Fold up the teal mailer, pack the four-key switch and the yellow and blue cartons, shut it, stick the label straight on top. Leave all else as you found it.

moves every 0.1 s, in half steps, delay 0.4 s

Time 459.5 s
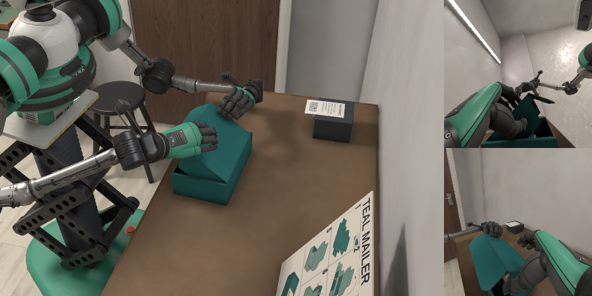C539 R476670466509579561593472523086t515496624i521597625m504597625r487598621l472597606e372660407 L496686514444530423486588545032t515475624i521427626m504429625r487434622l473432610e443695584

R497486512480520522500
R497486512478522522500
R497486510478522524500
R499486510480520524500
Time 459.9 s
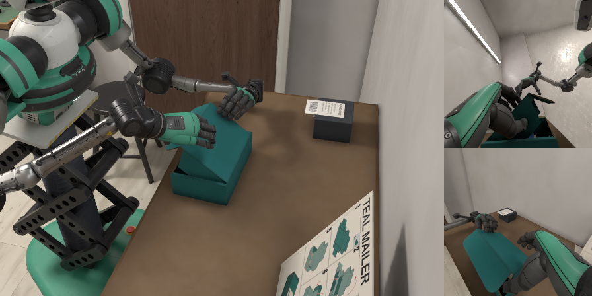C539 R476668468503588548599491510086t515496624i521597625m504597625r487598621l472597606e379655407 L496686514444530423486588545032t515476624i521427626m504429625r487434622l473432610e443695584

R499488514480520522500t500502500i500499500r500499500
R502496528481516517500m500499500l500499501
R509504543485512513500t500501500
R519518565
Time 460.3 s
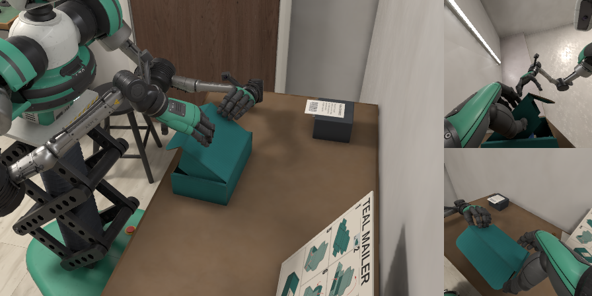C539 R475665470494594534599509494086t515496624i521597625m504597625r487598621l472597606e391651409 L496686514444530423486588545032t515476624i521427626m504429625r487434622l473432610e443695584

R524528578496502498500t500502500i500498500m500498500r500498500l500501500e555504538
R519536561t500505500i500497500m500499500l500499500
R511538533500500494500t500502500i500498500m500498500
R505540518500500494500
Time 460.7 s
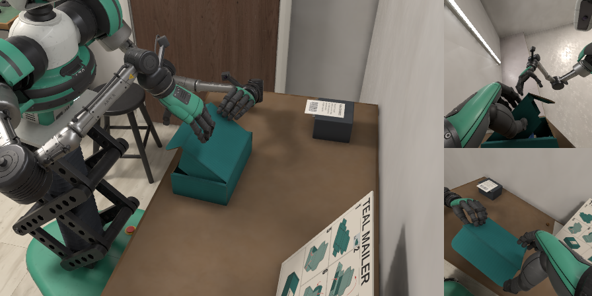C539 R476666476486596524596519482083t515498624i521596625m504596625r487597621l472597606e404649416 L496686514444530423486588545032t515476624i521427626m504429625r487434622l473432610e443695584

R503538516499498492500t500503500i500497500m500497500r500496500l500498501
R503534514499498488500t500502500i500499500m500499500r500495500
R503530510497498482500t500507500i500496500m500499500l499500500
R498524506496498472500t500501500i500499500
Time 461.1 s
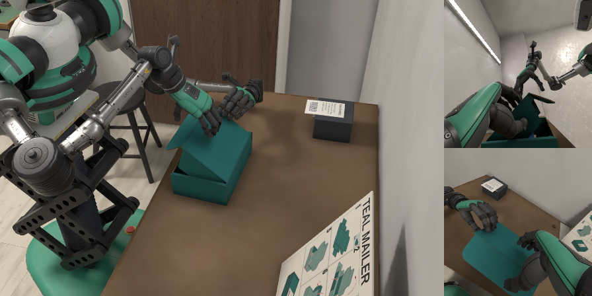C539 R480674487488597523597516481078t515501624i521594625m504595625r487595621l473593608e408652420 L496686514444530423486588545032t515476624i521427626m504429625r487434622l473432610e443695584

R496520502496498468500t500505500i500497500m500498500r500496500l500497501
R496512502496498480500t501505500i500498500
R498506500499500492500t501500500i500499500m500497500r500500501l500502499
Lt500501500r500494500l500495500
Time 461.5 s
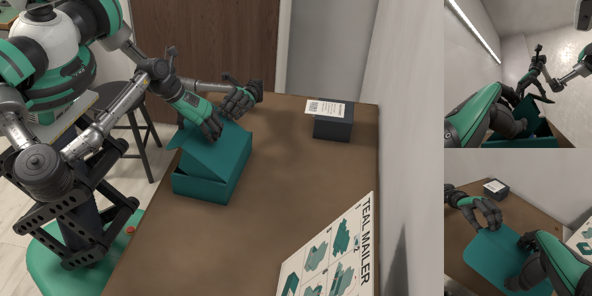C539 R481681490498598521598506482073t514504624i521591625m504593625r487591621l473591609e405656419 L496686514444530423486588545032t515476624i521428626m504429625r487434622l473432610e443695584

Rr500502500l499504499
Rt500499500m500498500
hold
Rm499497500 Lt500499500
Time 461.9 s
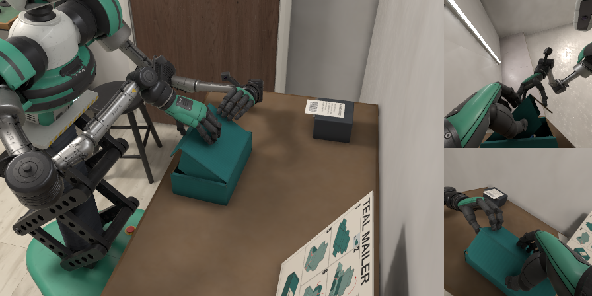C539 R481683490511598519598493483070t515505624i521589625m504591625r487589622l473588610e402658418 L496686514444530423486588545033t515477624i521429626m504429625r487434622l473432610e443695584

L502498500
L507486510
L514472519t500501500i500497500m500497500r500497500l500497500
Rm500497500 L518468523504500500500t500508500i500491500m500491501r500492500l500491500
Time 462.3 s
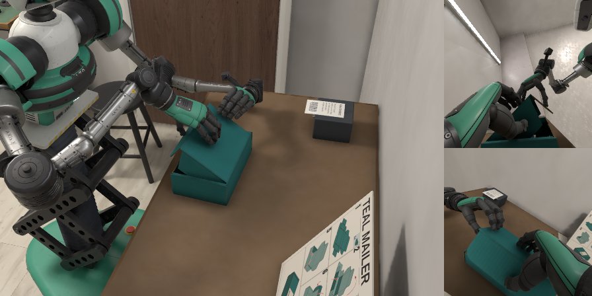C539 R481683490511598519598493483071t515504624i521589625m504591625r487590621l472591608e402658418 L496686514444530423486588545034t515478624i521429626m504429625r487429622l473427610e443695584

Rt500501501 L518472521512498499500t500514500i500486500m500486500r500488500l500486500
Rm500496500 L515478519522494500500t500516500i500485500m500485500r500486500l500485499
L514482519528492500500r500489500
Ri500499500m500498500r500498500l500499500 L511486517534492499500e510482545
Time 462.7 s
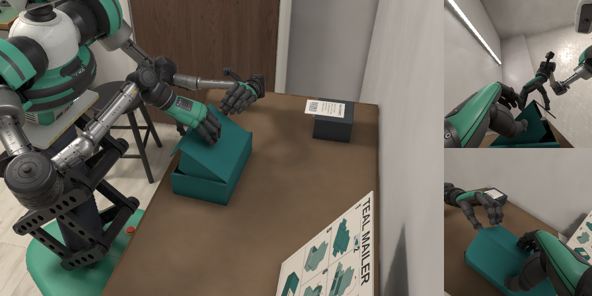C539 R481683490511598519598493483072t515503624i521589625m504590625r487590621l472591608e402658418 L499682518444531423486588546039t515480624i521426626m504426625r487425622l473423610e445693585

Rt500505500i500496500r500494500l500494501 L513488515536490499500m500498500
Rl500495501 L513488517536490499500
Rt500505500l499498500 L513486517536490499500
Ri500498500m500497500r500499500l499502499 L513486515536490499500
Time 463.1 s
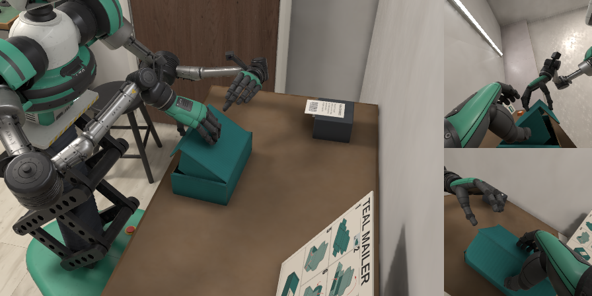C539 R481683490511598519598493483071t515503625i521589625m504590625r487590621l473591609e402658417 L502678522448546428483577562069t515495624i521412626m504412625r487411622l473409608e447690593

Rl499502498 L513488515536490499500
Rt500502500i500499500m500498500 L513488515538490499500
L513488515538490499500
Rt499501500 L513488513536490499500
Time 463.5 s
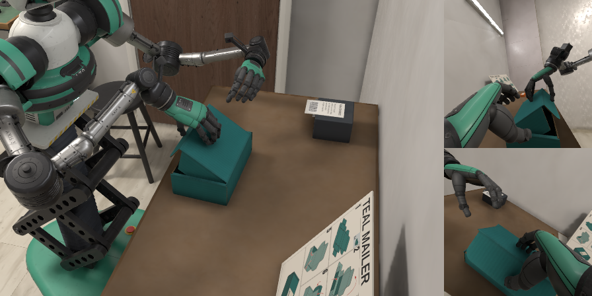C539 R481683490511598519598493483068t515505625i521587625m504590625r487586621l473582611e402658417 L505677525453564440478558579070t515496624i521411626m504411625r487410622l473409608e451685601

Rt499500500i500500501m500499500 L513488513536490497500
L513488513536490497500
L515488513536490497500
Rt500503500i500499500m500498500 L515488507532494496500
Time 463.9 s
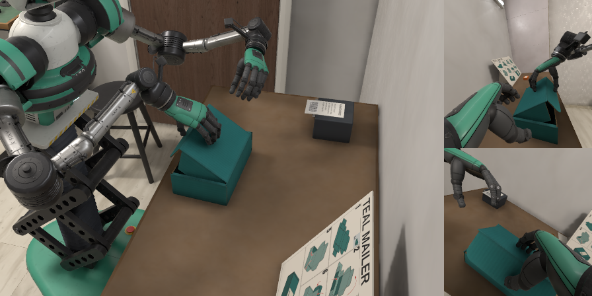C539 R481683490511598519598493483069t515505625i521586625m504590625r487586621l472584609e402658417 L508675529457579456472534590070t515496624i521411626m504411625r487410622l473409608e455678605

Rt500505500i500498499m500497500 L514490503527500492500t500503500i500496500m500497500r500497500l500497499
Rt500506500 L513492493521508486500t500507500i500492500m500492500r500492500l500494497
Rt500505500i500498500 L513494485515514483500t500507500
Rt500503500i500499500m500498500 L512496477508520479500
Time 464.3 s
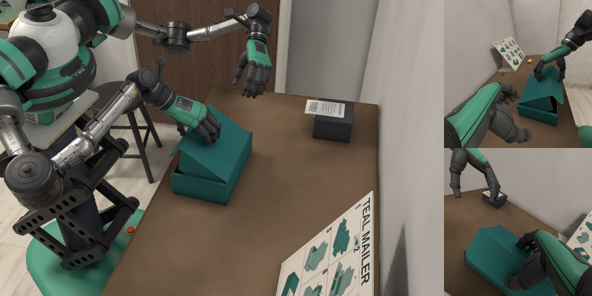C539 R481683490511598519598493483069t515504625i521587626m504590625r487586621l472584609e402658417 L511673532461589476467511594070t515496624i521411626m504411625r487410622l473409608e460670606

Rt500501500 L512498473504526476500
Ri501500500 L512498471500528474500
Rt499500500m500499500 L512496469500528474500
Ri500501500 L512498469500528474500
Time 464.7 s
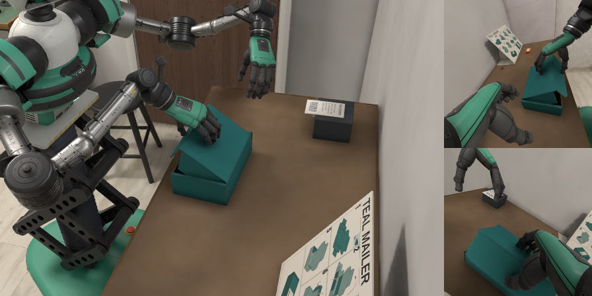C539 R481683490511598519598493483067t515506625i521586625m504589625r487586621l472584609e402658417 L514672530470595490476503597085t515503624i521404626m504403625r487403622l473406607e464665601

L512498471500528474500
L512498471500528474500
L512500471502528474500
L510504467502526476500
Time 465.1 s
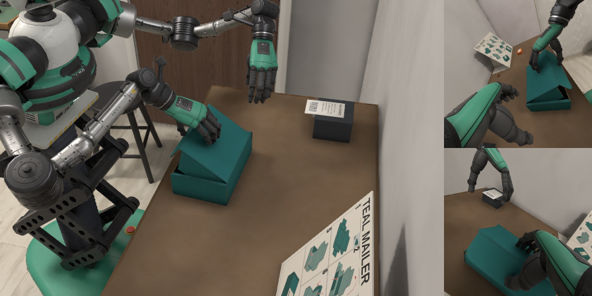C539 R481683490511598519598493483068t515505625i522587625m504589625r487586621l472584609e402658417 L518672524487599495498505600085t515503624i521404626m504403625r487403622l473406607e467662594

Rt500499500 L507508463500522478500
L502518452499516484500
L500528444499512490500
Rt500501500 L495540436
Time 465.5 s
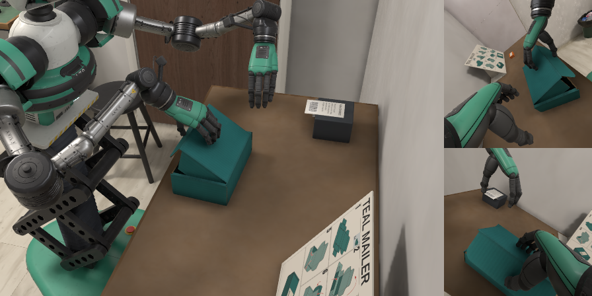C539 R481683490511598519598493483069t515504625i521587625m504589625r487586621l472584609e402658418 L521672517505600497519502598085t515503624i521404626m504403625r487403622l473406607e469660589

L491548435500502498500
L490556445
L493558458
L494562474
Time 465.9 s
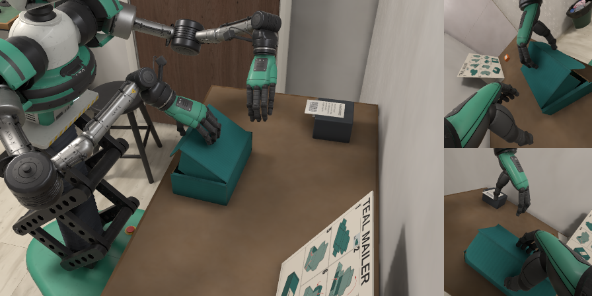C539 R481683490511598519598493483070t515503625i521587625m504589625r487586621l472584609e402658418 L521678506513599496528500596085t515503624i521404626m504403625r487403622l473406607e469661581

L495564486
L494564494
L494562496
L490542499e493516513
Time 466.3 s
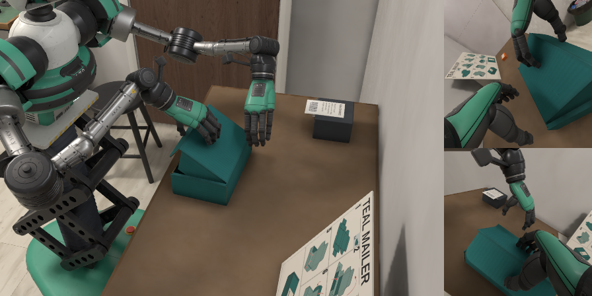C539 R481683490511598519598493483069t516504624i521587625m504589625r487586621l472584609e402658418 L520691496513599496528500596085t515503624i521404626m504403625r487403622l473406607e467665576

L486518503e495510516
L486504505
L486504505
L490504503
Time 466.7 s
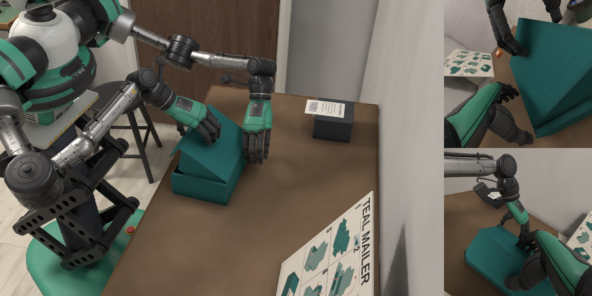C539 R481683490511598519598493483070t516504624i521587625m504589625r487586621l472584609e402658417 L518703495513599496528500596085t515503624i521404626m504403625r487403622l473406607e465670577

hold
hold
hold
R502502502498498494500t500506500i500498500m500499500r500499500 L494500500
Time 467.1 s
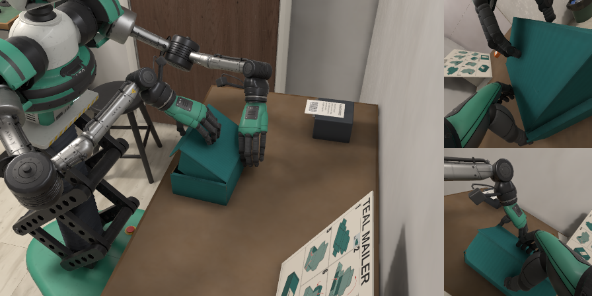C539 R481683490510598519598493483070t515503624i521587625m504589625r487585621l472584609e402658417 L516704496513599496528500596085t515503624i520404626m504403625r487403622l473406607e464672579

R504502502497498488500t500509500i500496500m500498500 L490500499i501499499
R502502502497498484500m500497500 L490502499
R502502502499496484500t500509500i500496500m500497500r500499500l500498500 Li502499499
R500508502498496480500t501508500i500496500m500496500l500497500
R498512502498496476500t501508500i500496500r500499500l500496500 Li502498500
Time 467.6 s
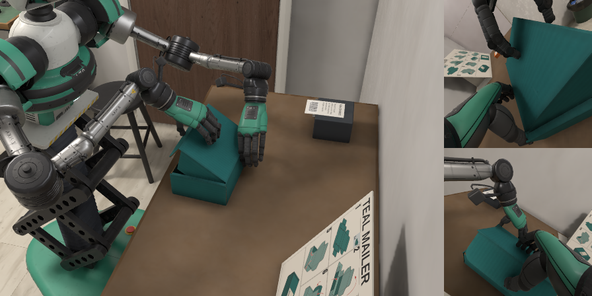C539 R481683490513597518598490484068t515504624i521586625m504588625r487585621l472584609e402659417 L515704496513599496528500596085t515503624i520404626m504403625r487403622l473406607e464672580

R498514500496496476500t501508500i500496500m500496500r500499500l500497500e473512490 Lt502499500
R498518500496496476500t501508500i500497500m500496500l500497500e473512492
R494522502498496474500i500497500r500499500l500497500 Li502498500
R490526503498498474500t500507500i500497500m500497500l500497500 Lt502500500
